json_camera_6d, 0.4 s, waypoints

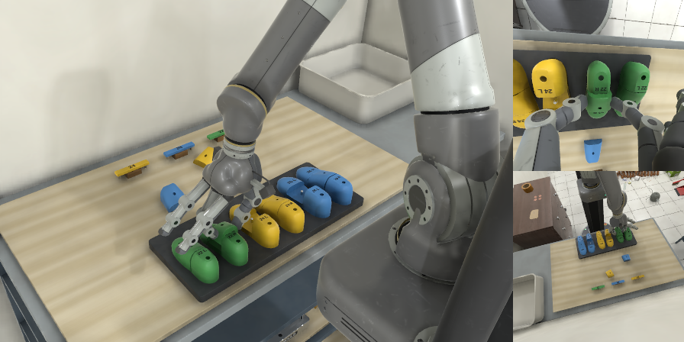R -63 111 1025, -16 85 51, -76 22 -61, 37, tips 0 -30 175, 30 126 155, 0 30 177, -30 126 155. Base. Camera 781, 3 -81 -59
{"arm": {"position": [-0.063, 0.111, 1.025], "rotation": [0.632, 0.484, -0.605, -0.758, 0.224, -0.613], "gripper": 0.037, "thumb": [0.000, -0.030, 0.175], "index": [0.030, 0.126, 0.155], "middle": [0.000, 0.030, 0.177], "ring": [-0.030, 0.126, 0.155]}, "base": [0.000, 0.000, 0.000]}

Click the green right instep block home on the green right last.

{"arm": {"position": [-0.063, 0.120, 1.031], "rotation": [0.633, 0.483, -0.605, -0.757, 0.225, -0.613], "gripper": 0.023, "thumb": [0.000, 0.005, 0.160], "index": [0.030, 0.126, 0.156], "middle": [0.000, -0.023, 0.148], "ring": [-0.030, 0.126, 0.156]}, "base": [0.000, 0.000, 0.000]}
